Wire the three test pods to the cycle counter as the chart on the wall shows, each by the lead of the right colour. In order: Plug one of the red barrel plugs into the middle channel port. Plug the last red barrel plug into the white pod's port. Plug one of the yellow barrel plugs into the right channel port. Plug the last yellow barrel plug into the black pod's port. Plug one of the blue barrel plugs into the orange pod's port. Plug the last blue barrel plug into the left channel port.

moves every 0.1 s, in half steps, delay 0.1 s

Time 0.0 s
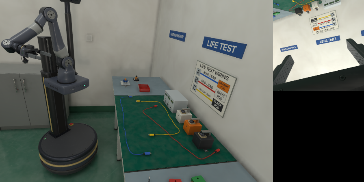C524 R354567512598521496503504600110e341503565

hold
B501498502
B505494506
B511489512
B516483518
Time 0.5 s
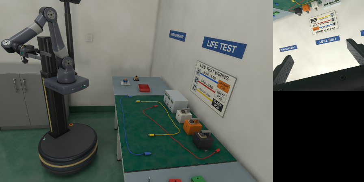C524 R355567510598521497502505600110e341503564

B522477523
B526472528
B531468534
B535464539
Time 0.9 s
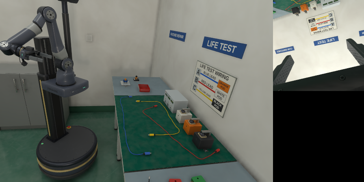C524 R364567497598521504495505600110e345503551

B539461543
B542458546
B545455549
B547452551
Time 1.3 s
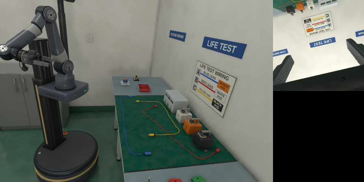C524 R381567477596521518481505598110e355503529

B549451553
B550450554
R503500501 B551450555
B550450554
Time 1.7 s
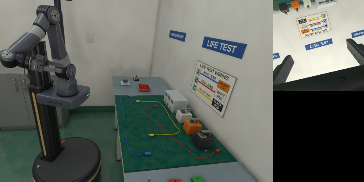C524 R406567455592521533466504594110e372503502

B549451554
B548452553
B545455549
B542457546
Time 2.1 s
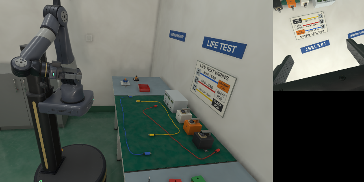C524 R434567437586521547451504587110e393503479

B540460543
B536464539
B532468535
B526472530
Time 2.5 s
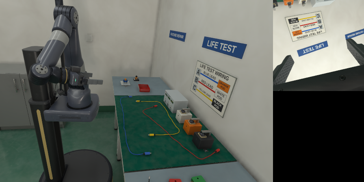C524 R458567427579521558440504580110e413503462

B521477524
B516482519
B512488513
B506494507
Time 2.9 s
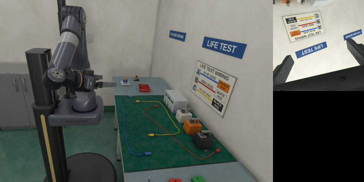C524 R472567423575521563435504576110e425503454

hold
hold
hold
hold
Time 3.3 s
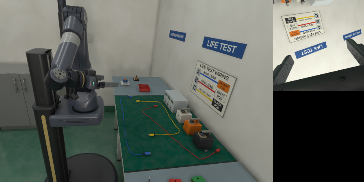C524 R473567423574521564434504575110e427503453

hold
R506508513493498504460
R516520528486494511460
R529536553473486517460
R536550570460478523460
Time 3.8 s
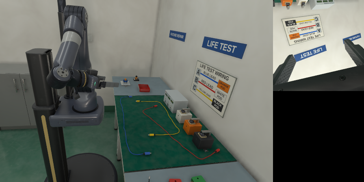C524 R474569426572527564433506574097e427502456

R538556578450470523460
R538556578446462520461
R536554574447456513500
R534550568448452508500
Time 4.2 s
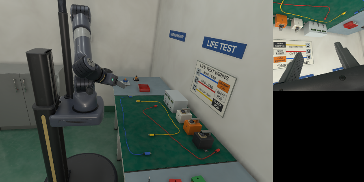C524 R482581442551559563417516553061e427500472

R535548565450448504500
R537544564455446500500
R537544564457444497500
R538544563459442491500
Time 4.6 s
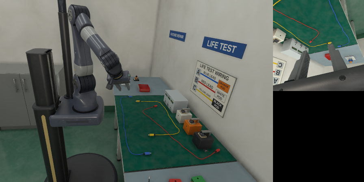C524 R490591457527582551404525510040e422501479

R541542564461442487500
R541542564462440486500
R545544566464440485500
R549544568466440481500
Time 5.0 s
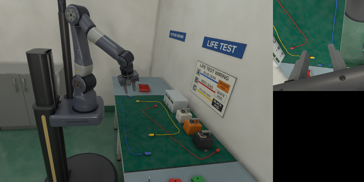C524 R499601472515593533413528460040e422500476

R551544572470442479500
R552544573470440476500
R555546579474440474500
R559548584475440473500
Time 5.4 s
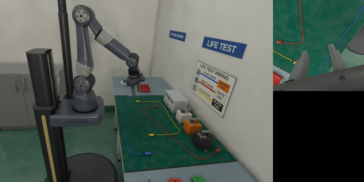C524 R509611487519597517444525421040e432501475

R561548587478440469500
R564550592481440467500
R566552598484442468500
R567552600488444467500
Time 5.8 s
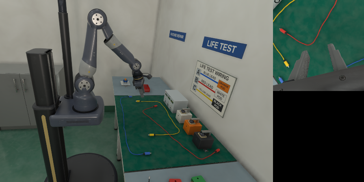C524 R522621506534593512490516402040e448503482

R565550601493444467500
R564550599496446467500
R560552592498454471500
R552554581499462472500
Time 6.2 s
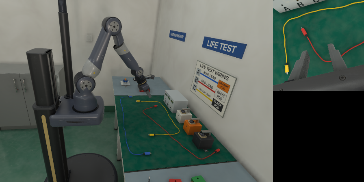C524 R536632528549584523533506406040e465511494

R534546549501478483500
R517538520
R507522503
R503508498500500500500
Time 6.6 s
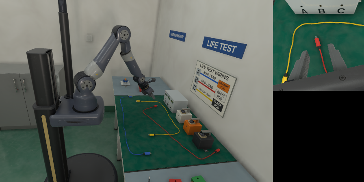C524 R544642540554578532550500413040e477521502

R500500496
hold
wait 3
R498496497
hold
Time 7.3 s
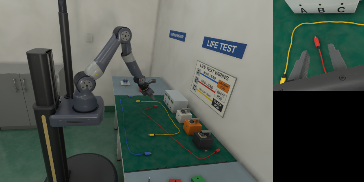C524 R544643540554578532550500413040e478522503

hold
hold
R505514504500500500494
R511530510500498500500
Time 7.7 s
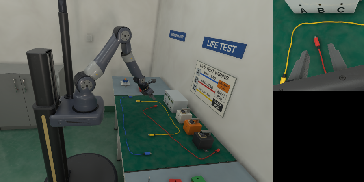C524 R544643540554578532550500413040e478521503

R518548517500496500500
R524560523500496500500
R525564524500496500500
R523556521500496500500
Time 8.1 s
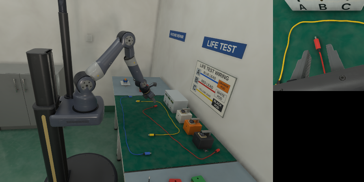C524 R548653544554578533552500415034e485530507

R520542516
R520532513
R515522509
R510514505
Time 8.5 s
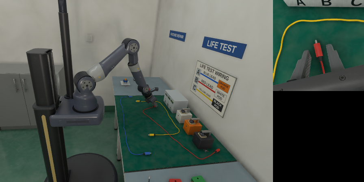C524 R553663548553578533553500415034e492540511

R504508502
hold
hold
R500500500500500500466
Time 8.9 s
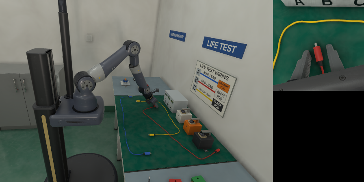C524 R554666549553578533553500415034e493542512

hold
hold
hold
hold
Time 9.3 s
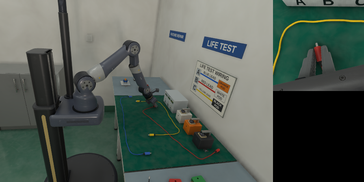C524 R554666549553578534553500416013e493542512

hold
R497490495
R494474494
R500450493502508503500
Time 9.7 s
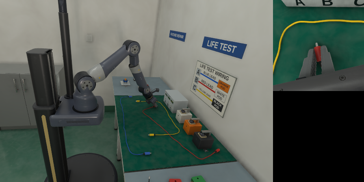C524 R554664549553578533553500415012e493541512

R509428492504520509500
R520422494504528514500
R528436496503532515500
R536450496500536512500
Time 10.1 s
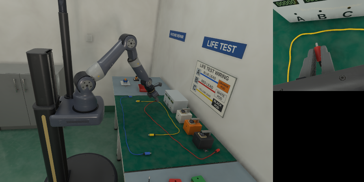C524 R557650548551581528540506408012e487532509

R532466494495532503500
R523478495494522494500
R521484496494516487500
R522486498495514484500
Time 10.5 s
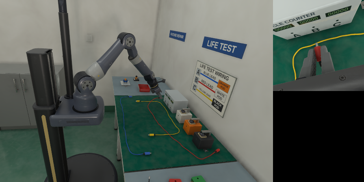C524 R563644547555582514520503402012e484530510

R526490500496510486500
R530494502
R523496502501502497500
hold
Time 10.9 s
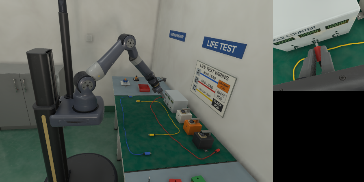C524 R569642548562578509515499401012e485532512

hold
hold
hold
R501518502
R503540508
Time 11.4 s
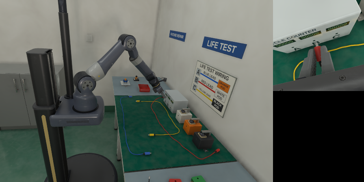C524 R570642548562578509514500401012e485533512

R505550511
R505548511502498499500
R510538508
R516524506
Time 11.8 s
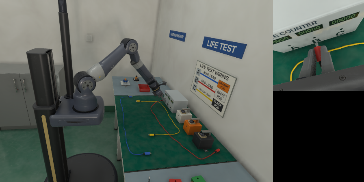C524 R571652550562578509515500401012e489540516

R518510505
R516504502
R514498500
R516498499
